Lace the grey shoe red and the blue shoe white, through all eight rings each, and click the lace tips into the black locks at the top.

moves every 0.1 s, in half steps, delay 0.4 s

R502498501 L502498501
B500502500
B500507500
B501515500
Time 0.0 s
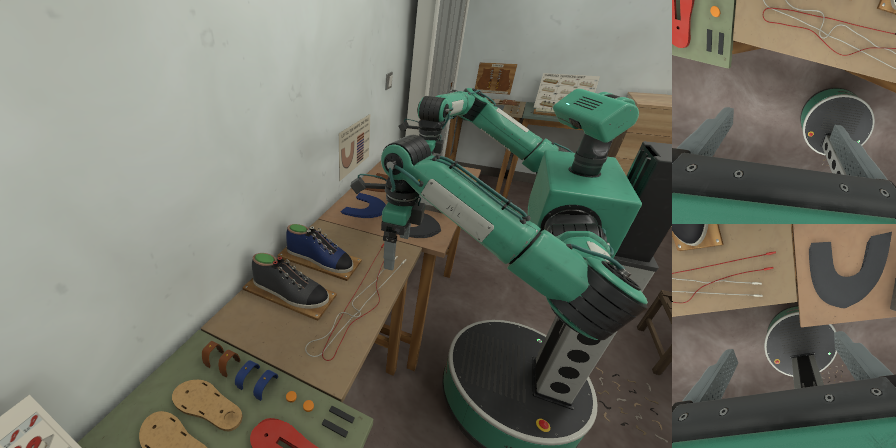C533 R577625515500600500540500591110e632584588 L537617399501600500541500591110e604597345

B501523500
L501500496 B501531501
B501537501
B501543501
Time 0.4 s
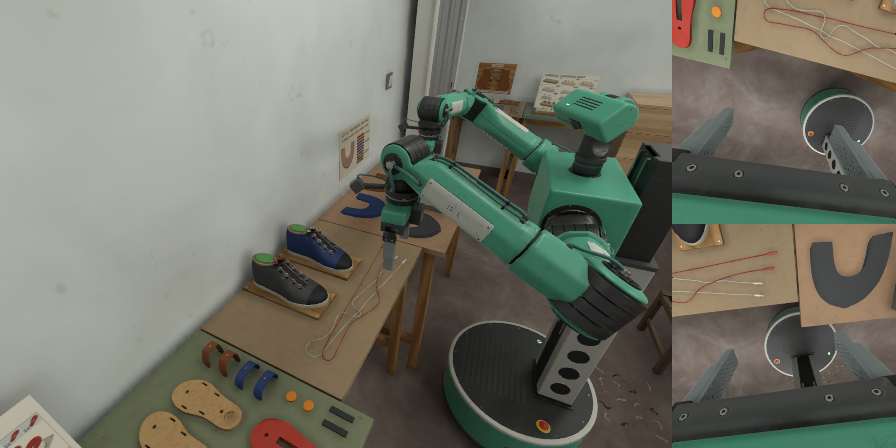C533 R576625512500600500540500591110e631584585 L536617397501600500541500591110e602597342

B501549500
B502554501
B502558501
B502562501
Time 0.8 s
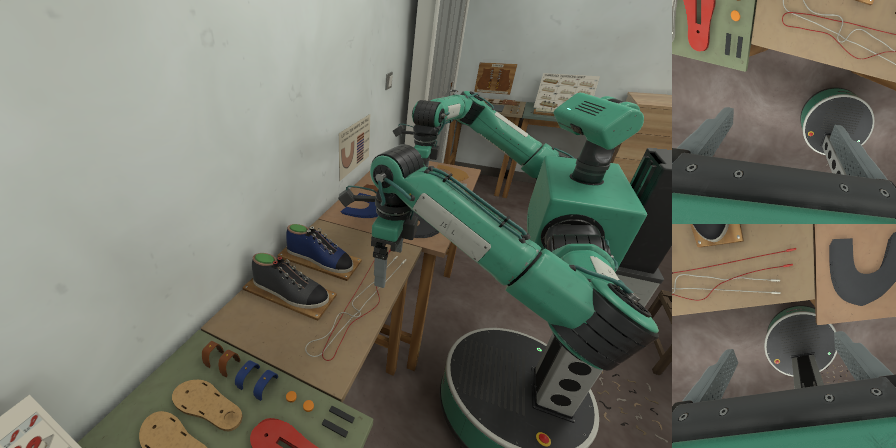C533 R568625498500600500540500592110e623584570 L529617382501600500541500591110e596597328

B502565501
B502567501
B502569501
B502569501
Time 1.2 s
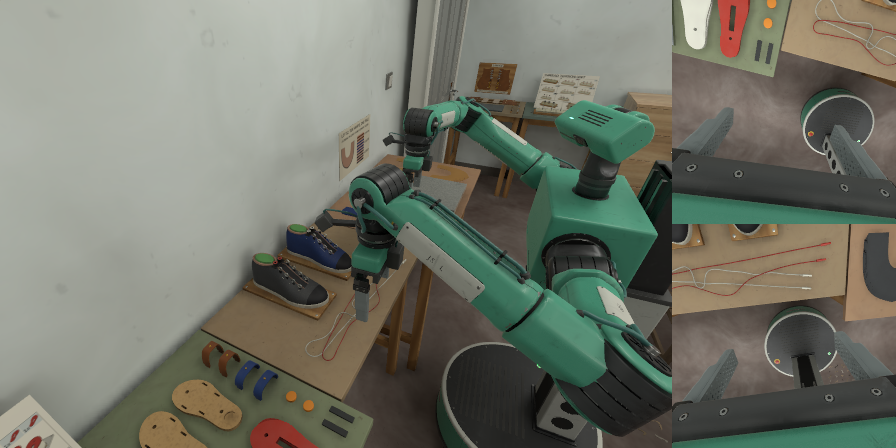C533 R557625475500600500540500592110e612584548 L518617359501600500540500591110e585597305

B502568501
B502567501
B503564501
B502561501
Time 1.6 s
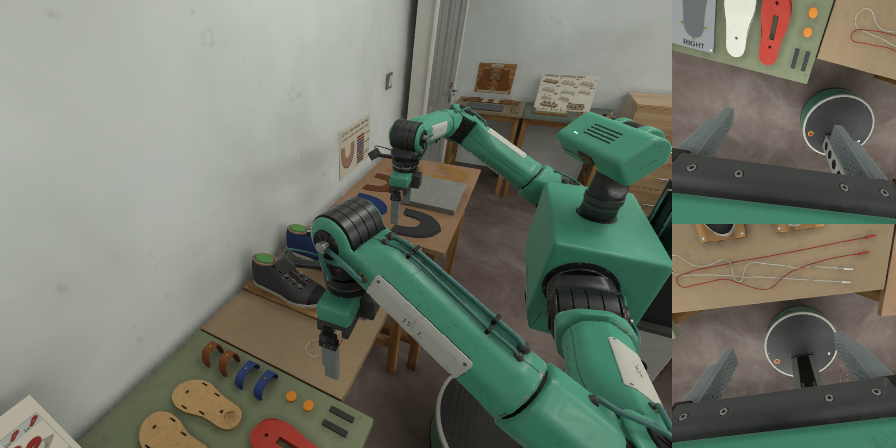C533 R544625447500600500540500592110e599584521 L506617331501600500540500592110e573597278

B502557501
B502552501
B502547501
B501541501
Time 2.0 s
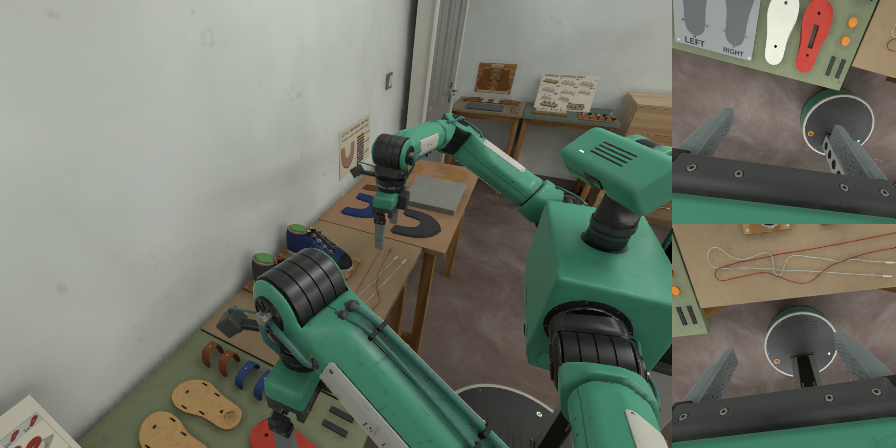C533 R532625422500600500539500592110e587584496 L493617306501600500540500592110e561597252

B501534500
B501527500
B500520500
B500513500
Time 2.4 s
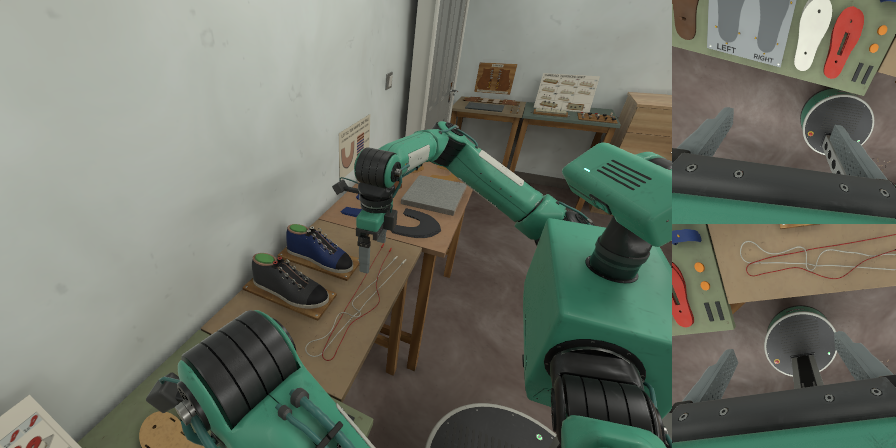C533 R523625403500600500539500592110e578584477 L485617286501600500540500592110e552597233

hold
hold
hold
hold
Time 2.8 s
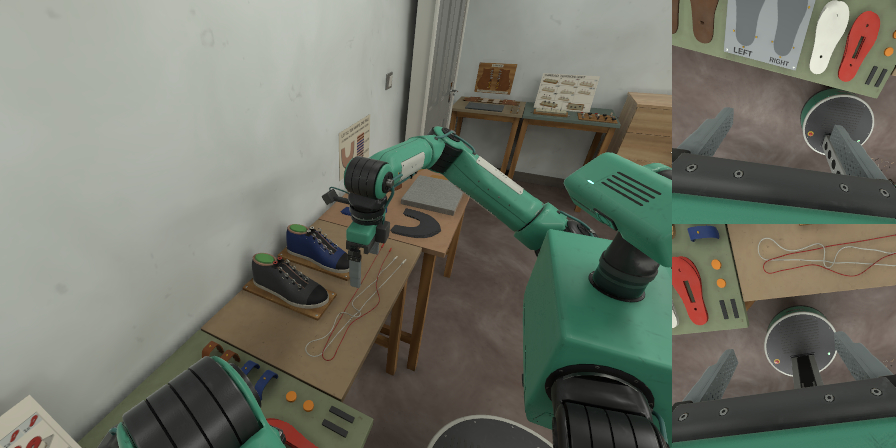C533 R519625394500600500539500592110e574584469 L481617278501600500540500592110e548597225

hold
hold
R504500499498500500500
R505502495496502499500
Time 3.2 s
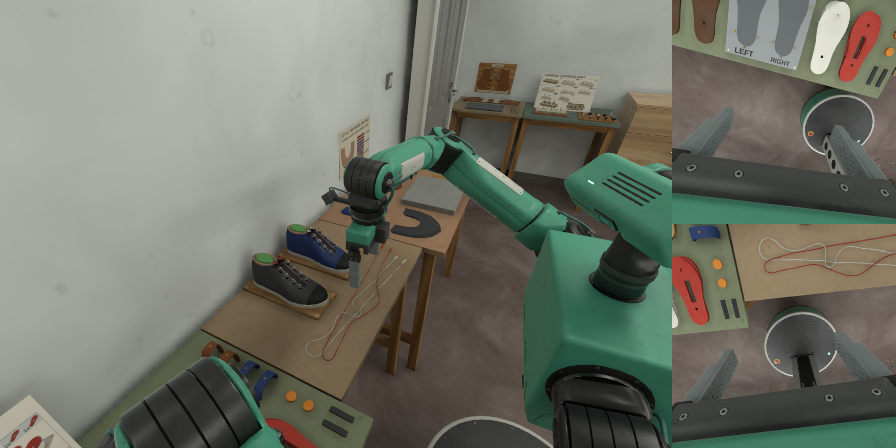C533 R519625395500600500539500592110e574584468 L481617279501600500540500592110e548597225

R507504486491504498500e498504499
R508508473485504498500e498504499
R511510462480506495500e496506501
R513510453476510494500e494510501
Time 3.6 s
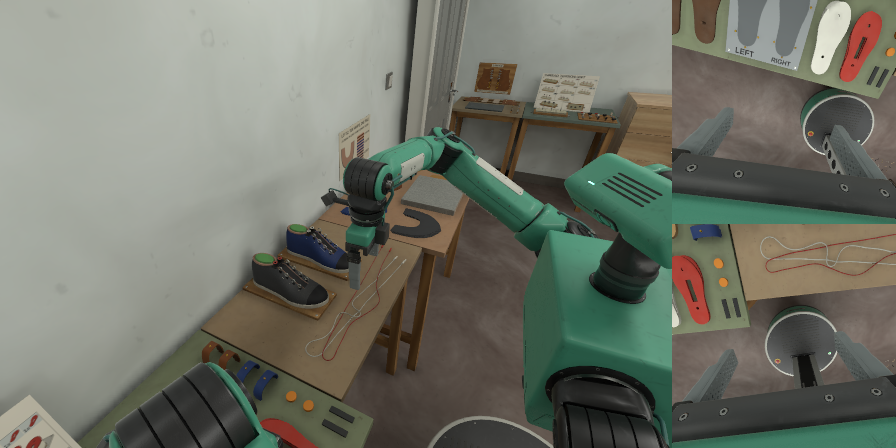C533 R519625394500600499540501592110e573585468 L481617278501600500540500592110e548597225

R513510445471512491500e495512503
R515508438466516488500e495514503
R518504432462520487500e493516506
R518498425459524484500e493518506
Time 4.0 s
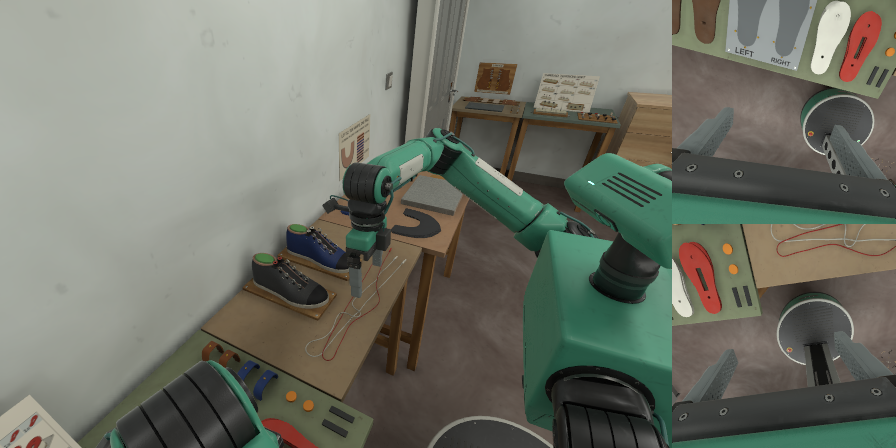C533 R521628386503599485545512589110e573586469 L481617278501600500540500592110e548597225

R517490421455528478500e493518506
R515482420452532473500e493520506
R509474419449536468500e493522506
R501468423448540464500e491524504
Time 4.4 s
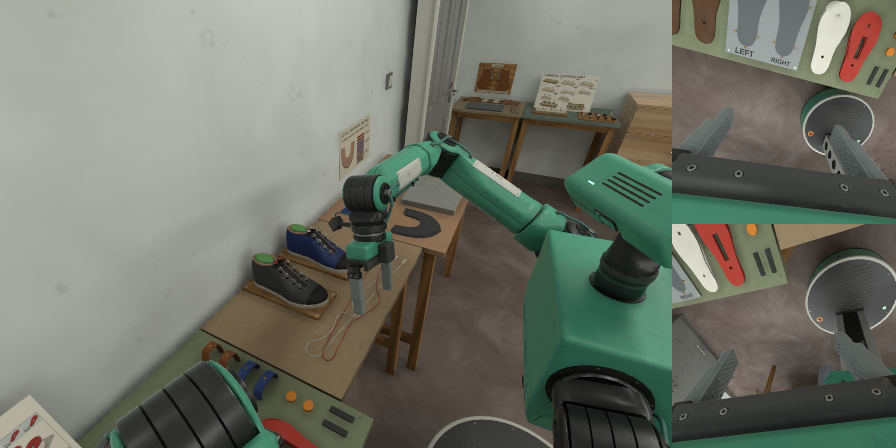C533 R524629371509590458559529575110e572588470 L481617278501600500540500592110e548597225

R493460430448544457500e492526508
R481454441449550451500e492526508
R469456450450552447500e494526508
R456460464449556443500e494528508
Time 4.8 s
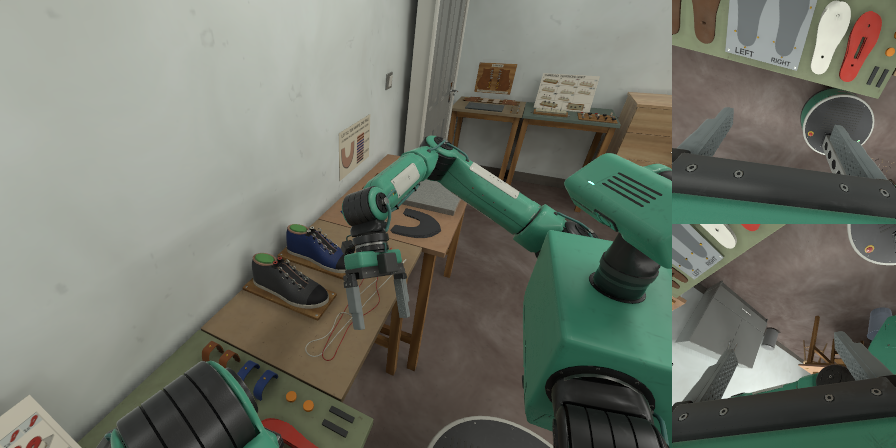C533 R525624353512566426583534544110e571592471 L481617278501600500540500592110e548597225

R441468480451558438500e492530508
R429480495452560434500e491530506
R418498508456562431500
R409520517460564430500
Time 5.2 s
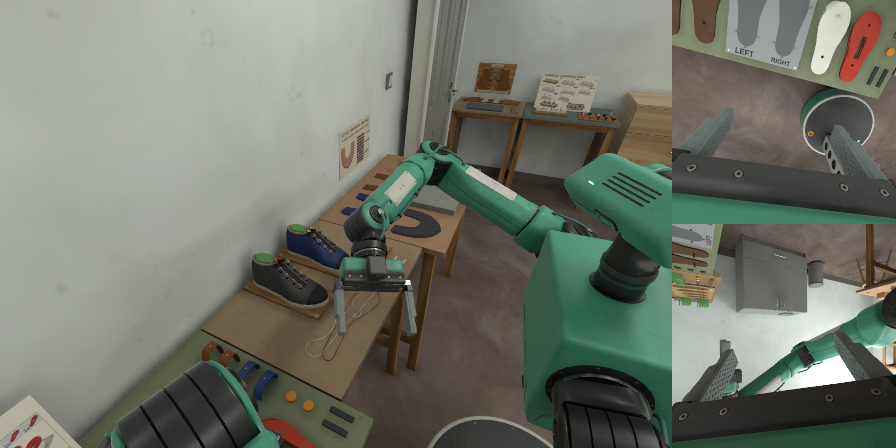C533 R518615342497531405600505499110e570596472 L481617278501600500540500592110e548597225

R407542525463564433500
R412570534468566432500e479542491
R424592544476564430500e478544487
R443614551482564428500
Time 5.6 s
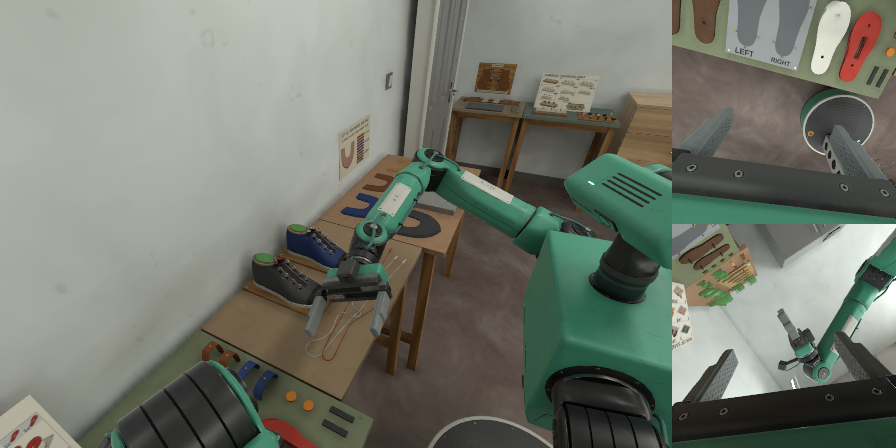C533 R500615343463510408578450463110e568602473 L481617278501600500540500592110e548597225

R465632556488564427500e482538486
R488640559492560428500e484536487
R507638568497560429500e486530487
R511618584499562430500e492518492
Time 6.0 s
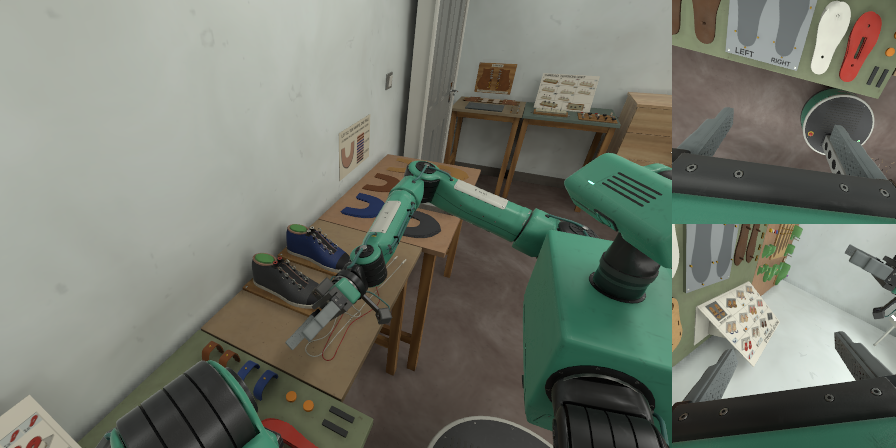C533 R483635352431523432519415451110e564611471 L481617278501600500540500592110e548597225

R513590594496562433500e497504495
R519566594495562439500
R528550588496558443500
R538540577497552447500e503494503
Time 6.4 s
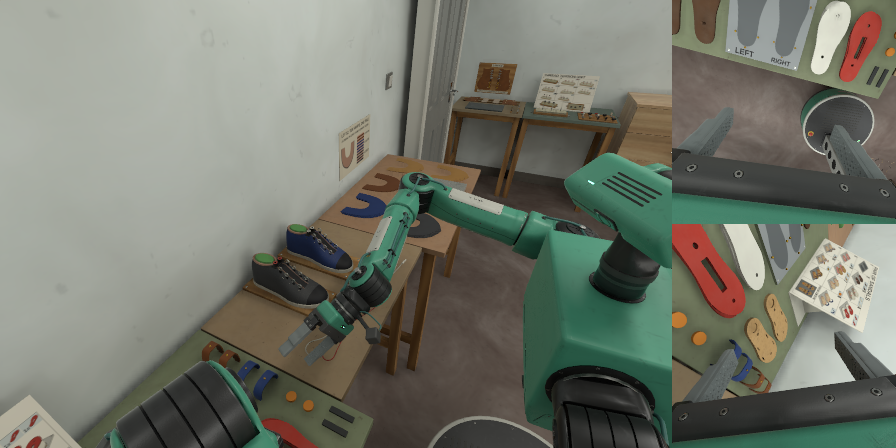C533 R482664367429560464452421462110e562618469 L481617278501600500540500592110e548597225

R545532565498546451500e502492501
R549522554499540453500e502492501
R548516544499536457500
R546510536501530463500
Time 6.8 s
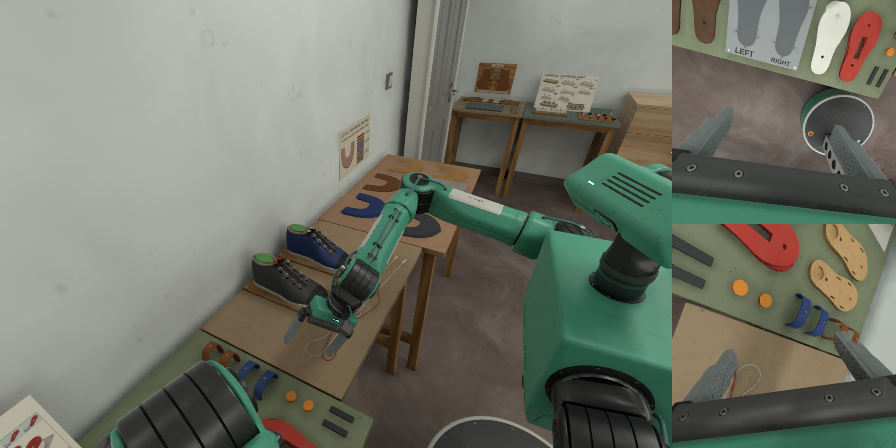C533 R488676386451586488413450495110e563617471 L481617278501600500540500592110e548597225

R545504530500526469500
R541500523501522473500
R533498518500518477500e500496498
R526498512500512482500e500496498
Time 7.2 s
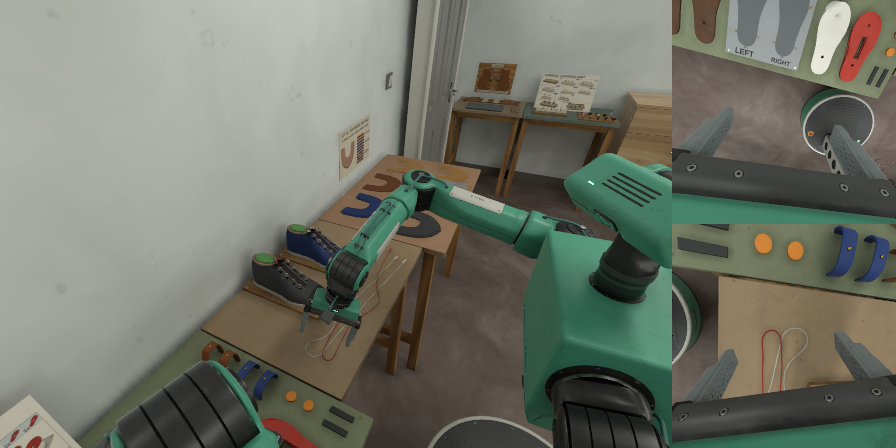C533 R498681396479598498404480521110e563616472 L481617278501600500540500592110e548597225

R519496510501508487500
R514496507500504492500
hold
R502498501500502500500
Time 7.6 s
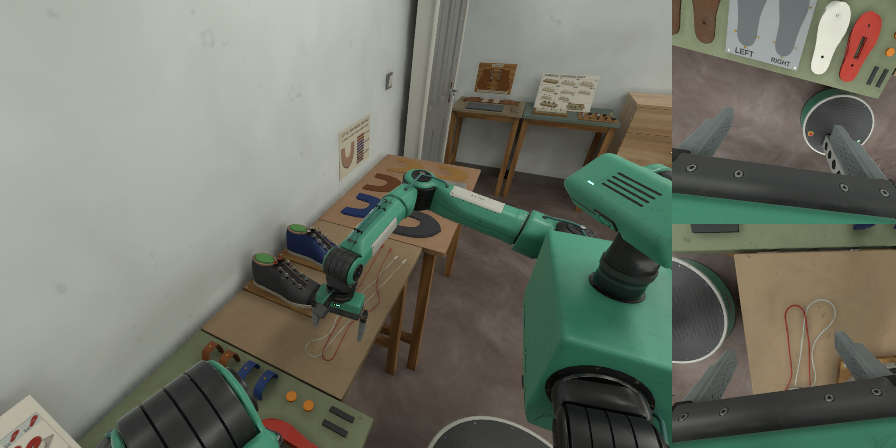C533 R505681400496600500406497534110e564615472 L481617278501600500540500592110e548597225

hold
hold
hold
hold
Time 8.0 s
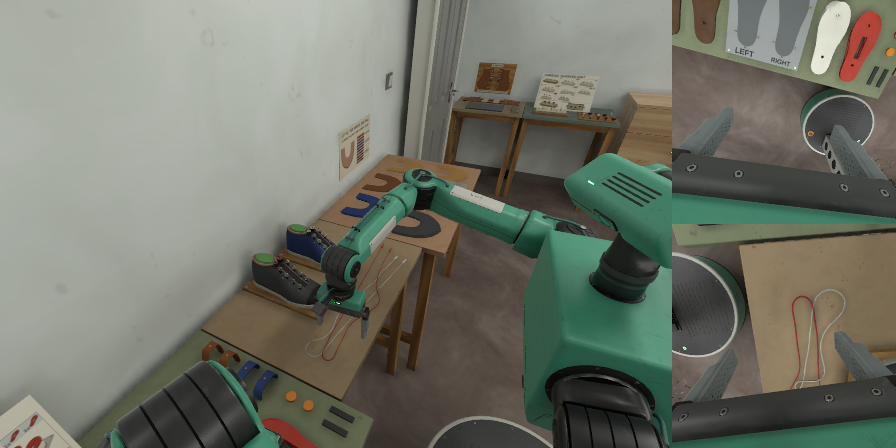C533 R506681400500600500407500536110e564615473 L481617278501600500540500592110e548597225

hold
R504496501
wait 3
R497516505500500500460
R490536509500500500460
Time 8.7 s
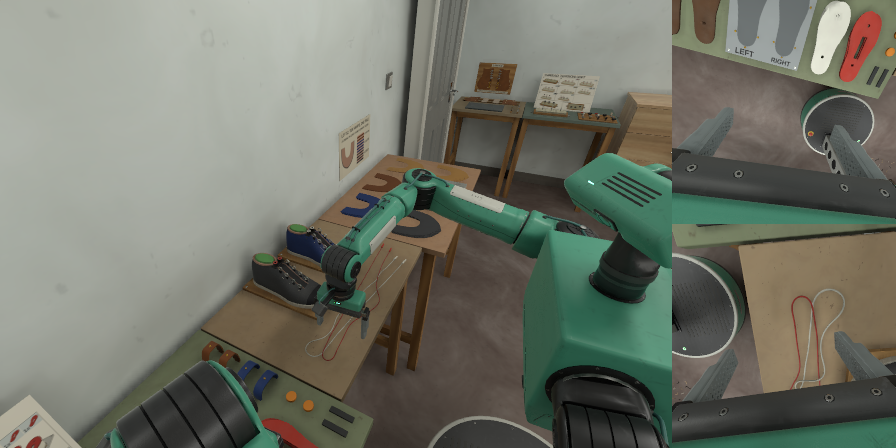C533 R506680400500600500407500536110e564615473 L481617278501600500540500592110e548597225

R486550510500500500460
R486554510500500500460
R491554506500500500460e492526492
R499550502500500502471
R502544501 L504496501
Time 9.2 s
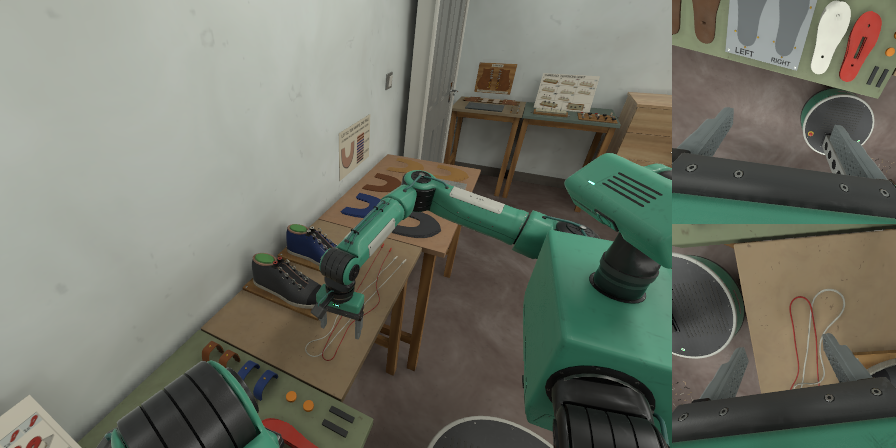C533 R505686401500600500407500536070e563619472 L481617278501600500540500592110e548597225

R502536501
R500518502
hold
hold
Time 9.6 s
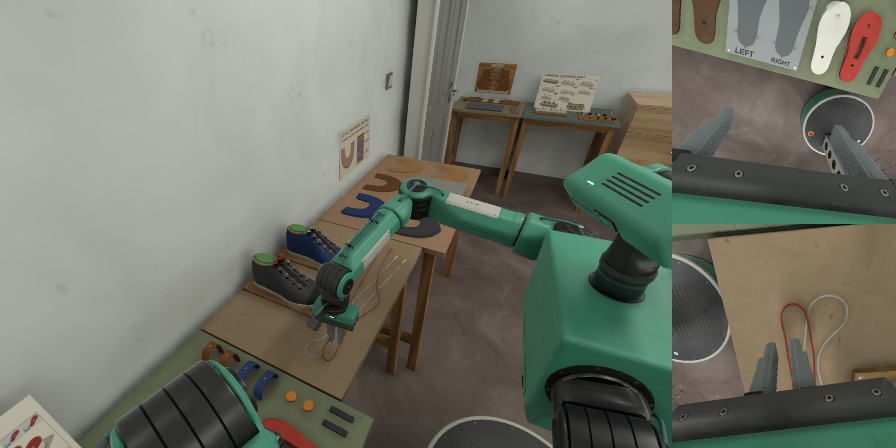C533 R503697402500600500407500536014e562625472 L481617278501600500540500592110e548597225

hold
R504500501
R504504501
R502508501
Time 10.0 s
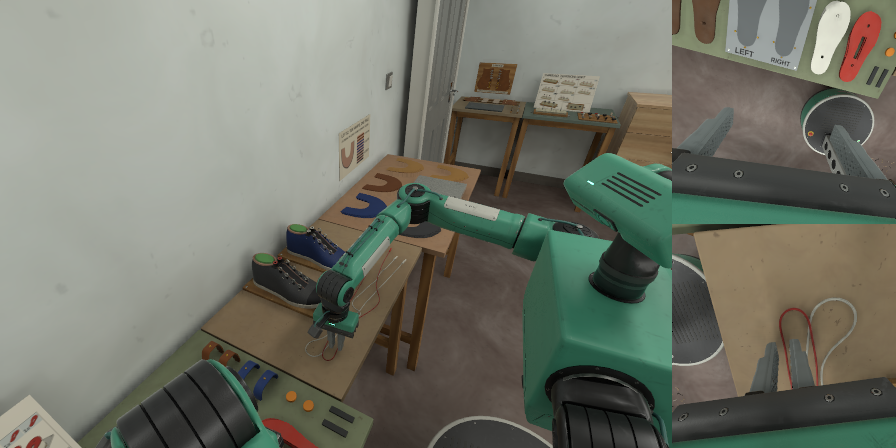C533 R503701402500600500407500536014e562627471 L481617278501600500540500592110e548597225

R502510500
R502510500
R502508501
R502508501
R502508501
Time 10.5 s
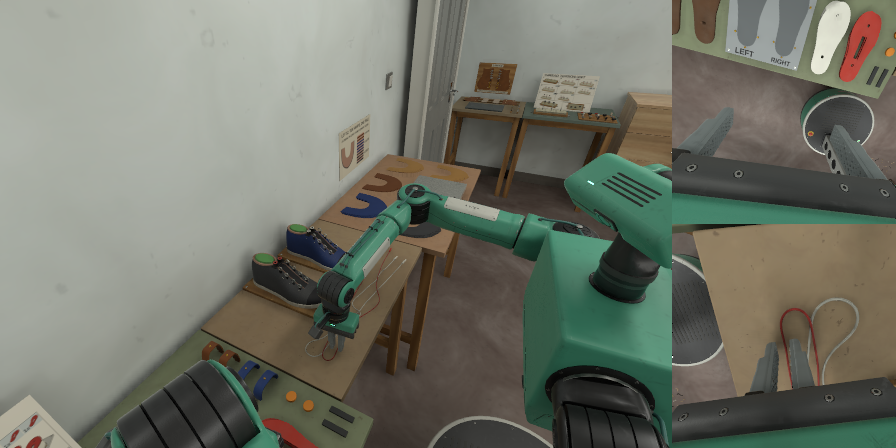C533 R503703402500600500407500536014e562628471 L481617278501600500540500592110e548597225

R502508501
R502506501
R502506501
R502498501
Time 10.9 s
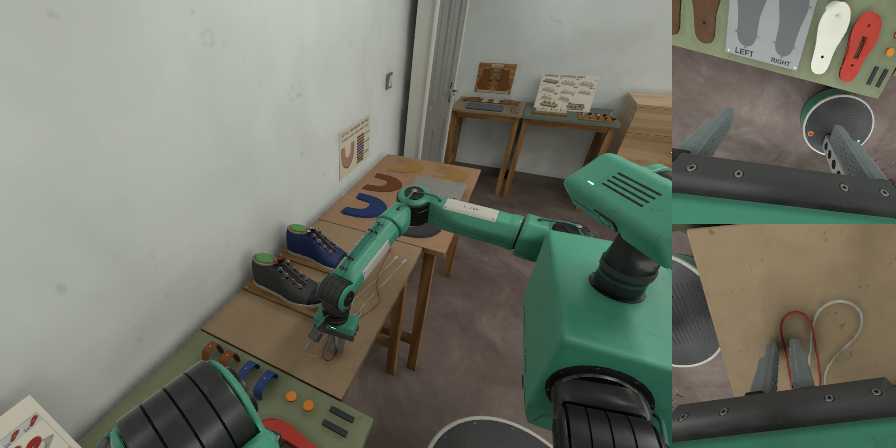C533 R503705402500600500407500536014e562629471 L481617278501600500540500592110e548597225

hold
hold
hold
hold
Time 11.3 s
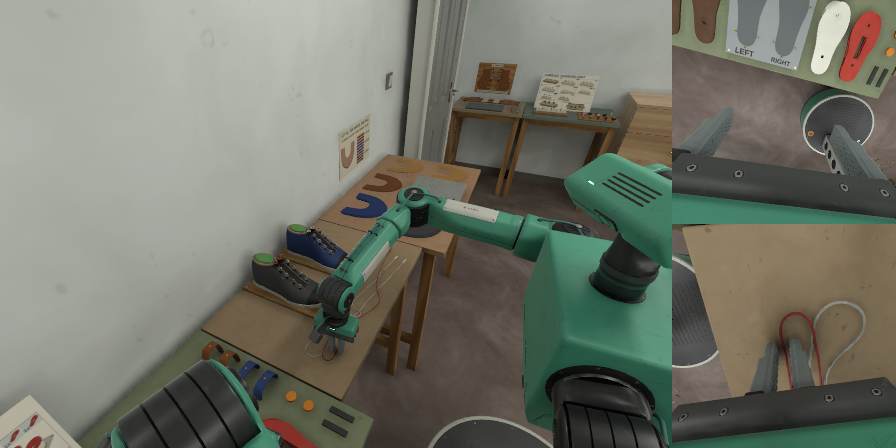C533 R503706402500600500407500536014e562629471 L481617278501600500540500592110e548597225

hold
R502498500500500500486
hold
hold
hold
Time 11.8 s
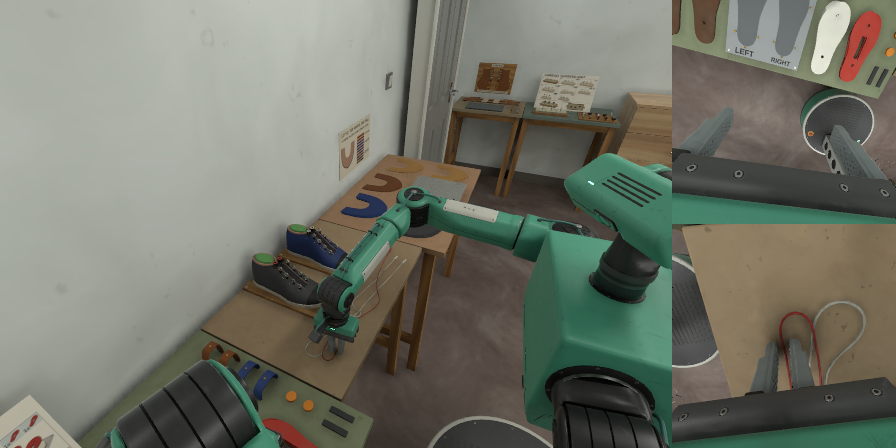C533 R503706402500600500407500536014e562629471 L481617278501600500540500592110e548597225

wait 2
R501490498
R498472490
R490452476498502500500
R481438455494510501500
R473430441493516504500
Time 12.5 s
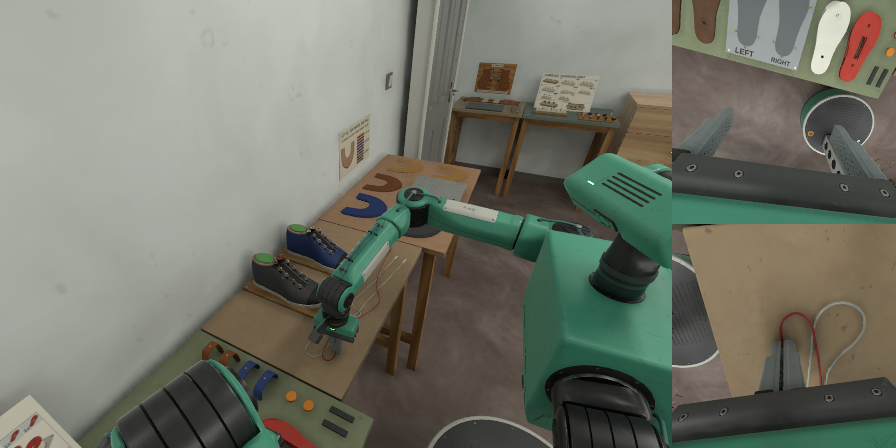C533 R503706402500600500407500536001e561629471 L481617278501600500540500592110e548597225

R466426432491520504500e477472450
R468420432491524504500e479466448
R472410439489528507500e485460456
R477402450488530509500e492456467
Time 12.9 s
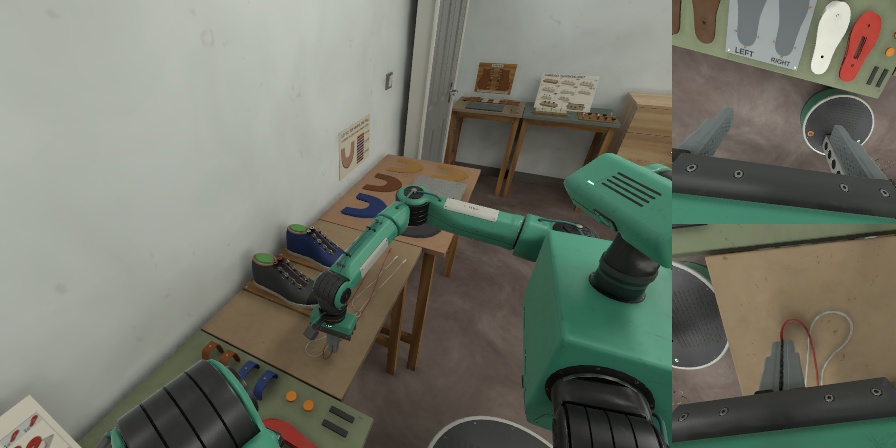C533 R499695395499600498409500541001e558625465 L481617278501600500540500592110e548597225

R482392459488532511500e498454476
R488388468488536511500e504448483
R490384478489538513500e510442489
R494382485489536513500e515440492
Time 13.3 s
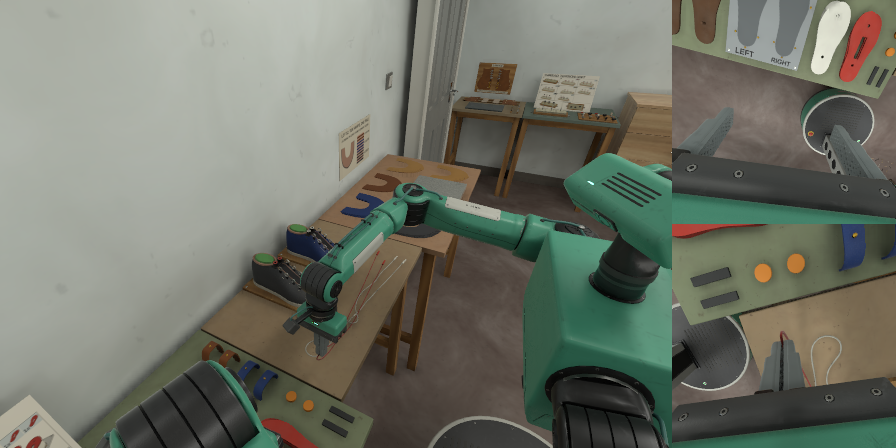C533 R492677381494599491418500557001e556616456 L481617278501600500540500592110e548597225

R498382490489536515500e517438494
R501382496491536515500e521436493
R504382499491536515500e522436490
R504380501492536516500e526436489
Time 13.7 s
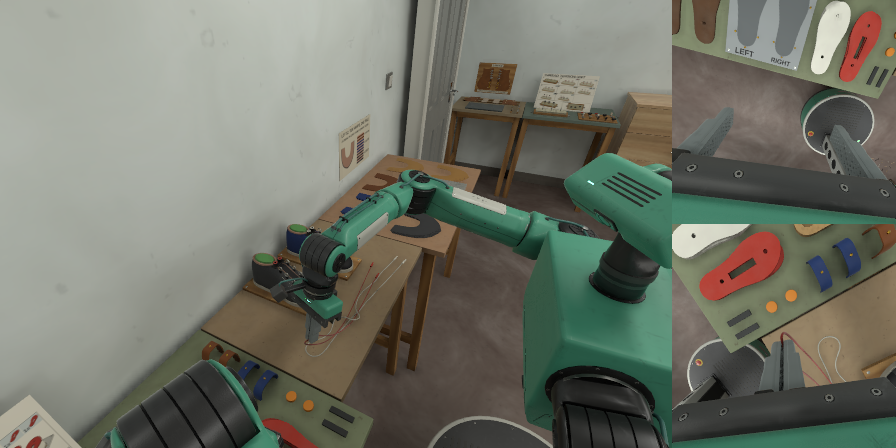C533 R489653375482597487437499577001e558603454 L481617278501600500540500592110e548597225

R505382505494534516500e528438487
R506384509496530516500e527440485
R509384510496528516500e529442484
R510388514496524516500e531446484
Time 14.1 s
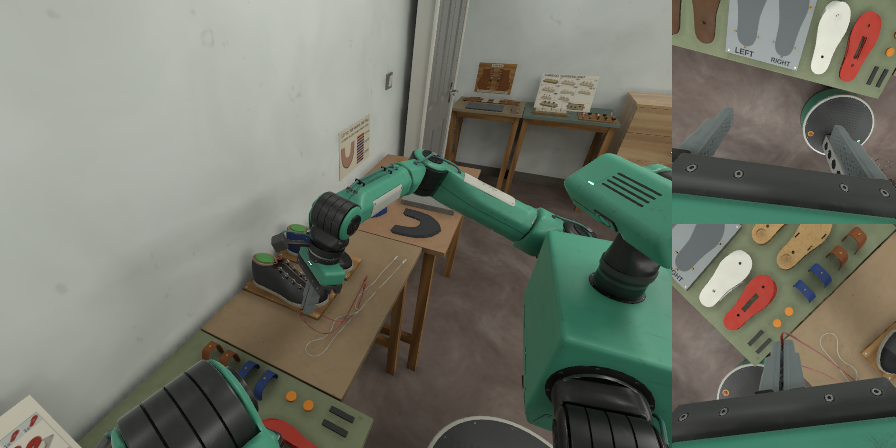C533 R488627374467594487460499592001e563588453 L481617278501600500540500592110e548597225

R511390518498520515500e531450484
R514390521498518515500e531452484
R514392523500516515500e531456484
R514392523500514515500e531458482
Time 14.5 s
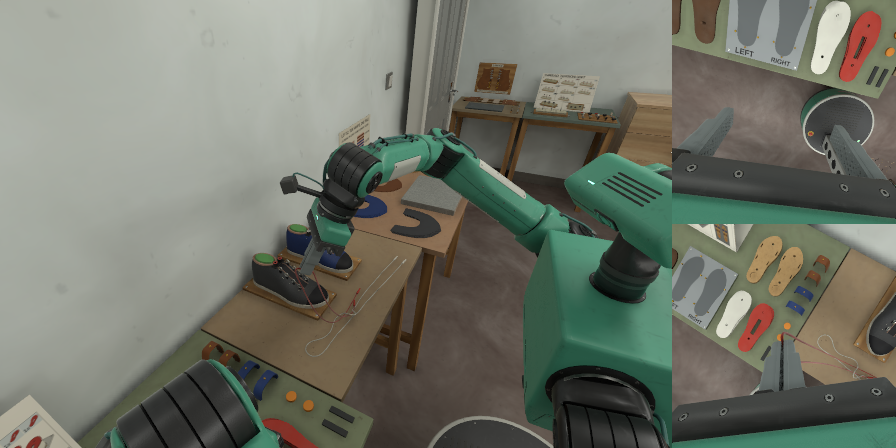C533 R489602375454589493482499598001e570575450 L481617278501600500540500592110e548597225

R516392523500514515500e530460480
R517394525500514515500e532462478
R515394525500514515500e531464474
R515396525501514514500e528466470
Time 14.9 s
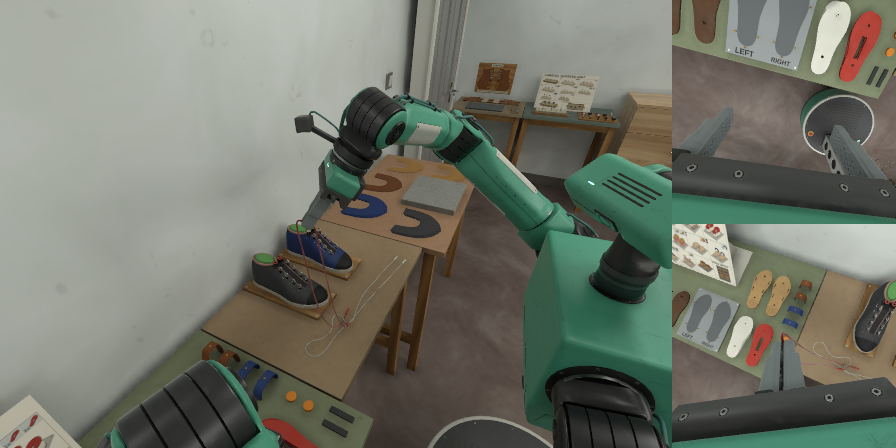C533 R491579380444583498495499600001e578565448 L481617278501600500540500592110e548597225

R514404523501512514500e525470469
R513418519501510512500
R510440516500508510500
R507462511
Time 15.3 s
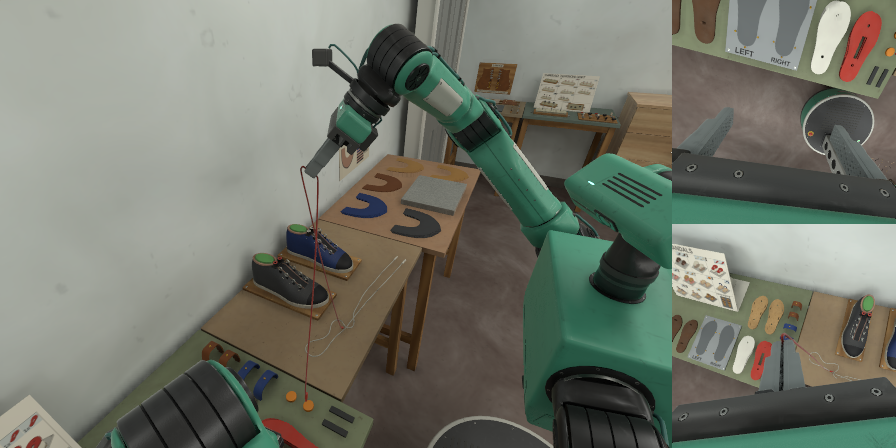C533 R494556385436577504506500600001e585556442 L481617278501600500540500592110e548597225

R506482507
hold
hold
hold
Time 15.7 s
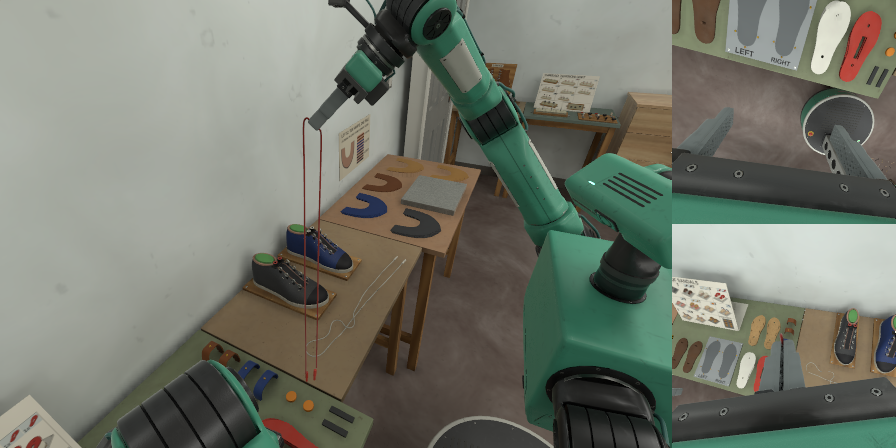C533 R496540388431571509513500599001e589552438 L481617278501600500540500592110e548597225

hold
hold
hold
hold
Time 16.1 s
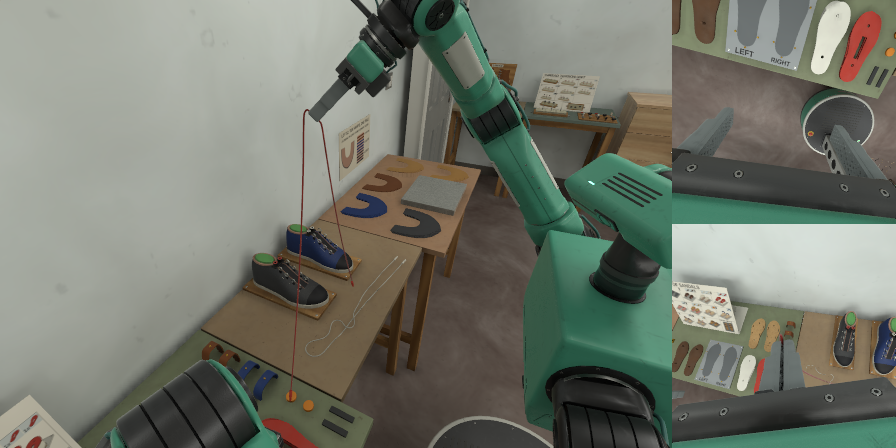C533 R496539389430571509513500599001e589552438 L481617278501600500540500592110e548597225

hold
hold
hold
hold
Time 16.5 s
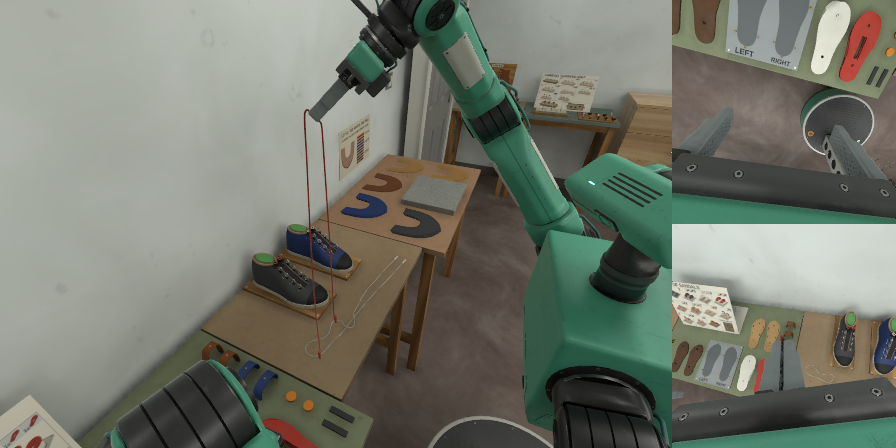C533 R496539389430571509513500599001e589552438 L481617278501600500540500592110e548597225

hold
hold
hold
hold
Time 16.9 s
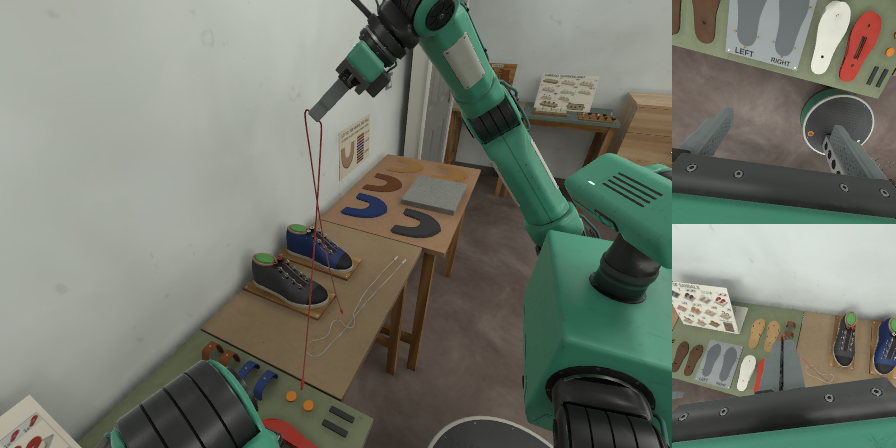C533 R496539389430571509513500599001e589552438 L481617278501600500540500592110e548597225

hold
hold
hold
hold
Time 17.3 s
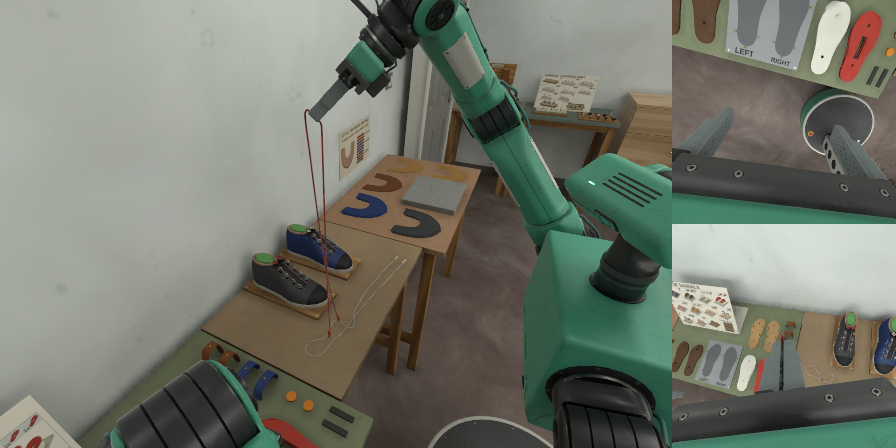C533 R496539389430571509513500599001e589552438 L481617278501600500540500592110e548597225

hold
hold
hold
hold
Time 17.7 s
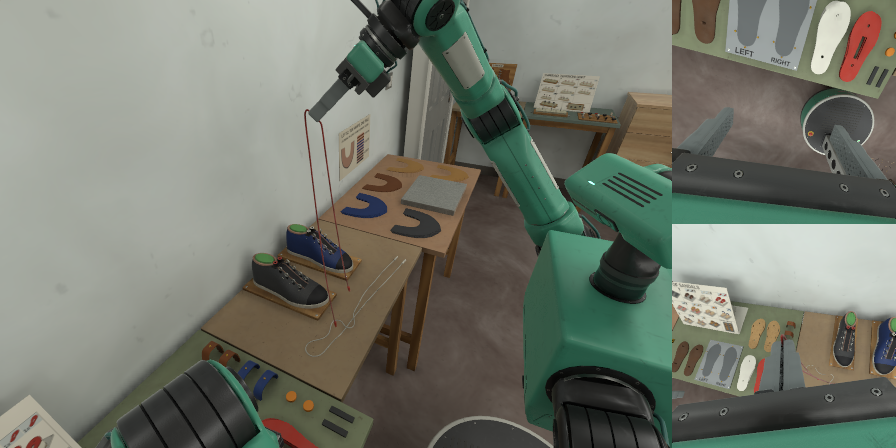C533 R496539389430571509513500599001e589552438 L481617278501600500540500592110e548597225

hold
hold
hold
hold
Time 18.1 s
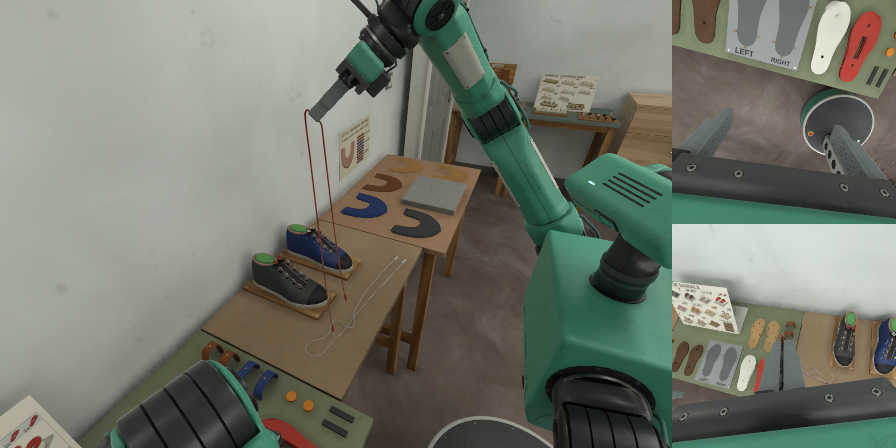C533 R496539389430571509513500599001e589552438 L481617278501600500540500592110e548597225

hold
hold
hold
hold
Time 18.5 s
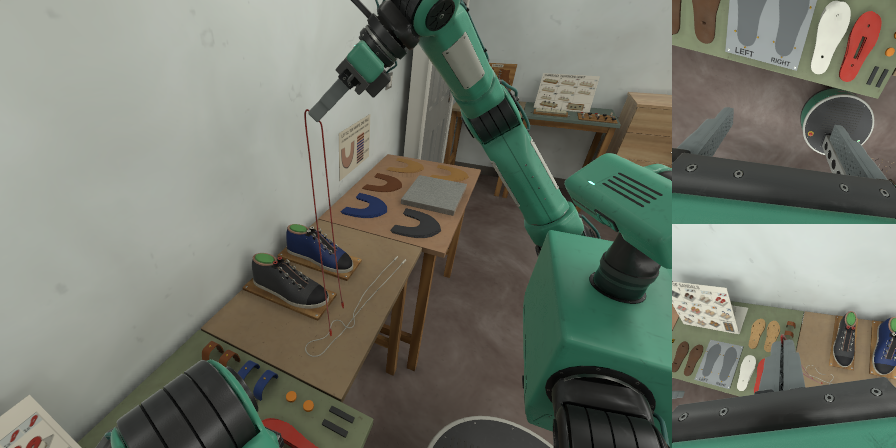C533 R496539389430571509513500599001e589552438 L481617278501600500540500592110e548597225

hold
hold
hold
hold
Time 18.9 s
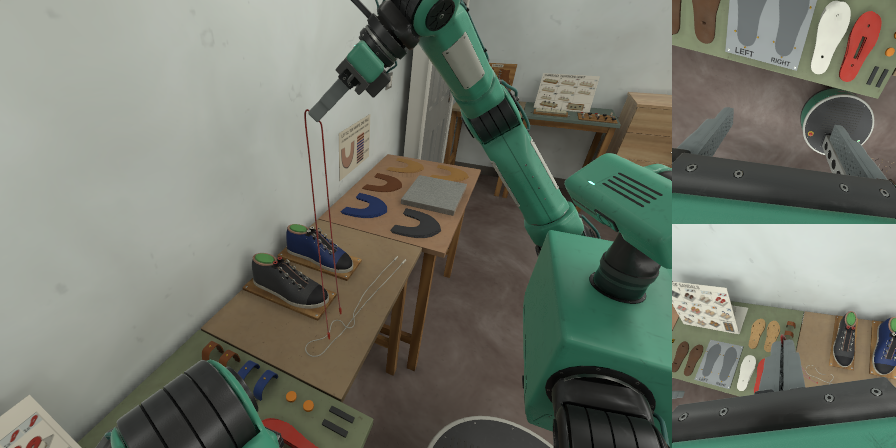C533 R496539389430571509513500599001e589552438 L481617278501600500540500592110e548597225

hold
hold
hold
hold
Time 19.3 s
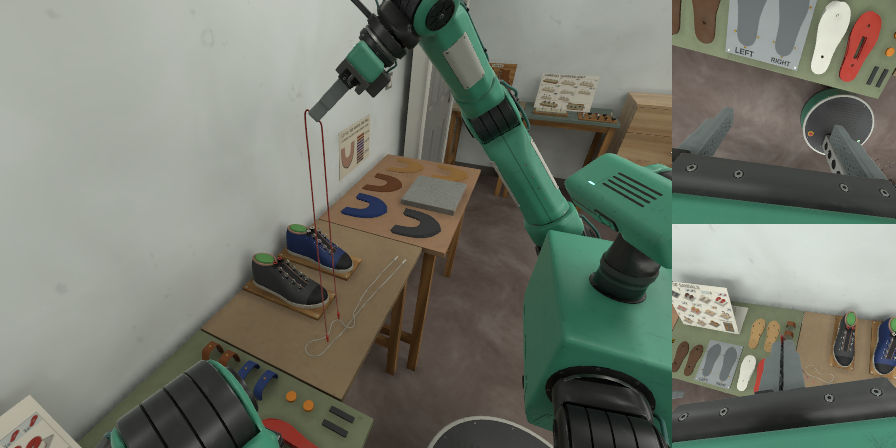C533 R496539389430571509513500599001e589552438 L481617278501600500540500592110e548597225

hold
hold
hold
hold
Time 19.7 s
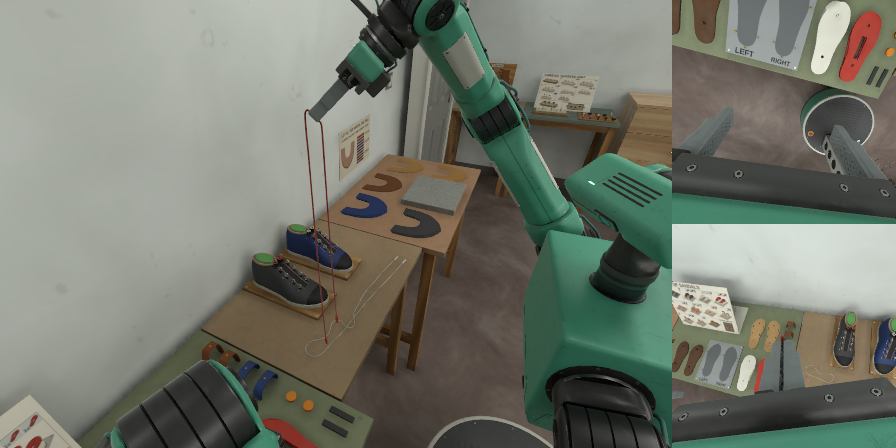C533 R496539389430571509513500599001e589552438 L481617278501600500540500592110e548597225

hold
hold
hold
hold
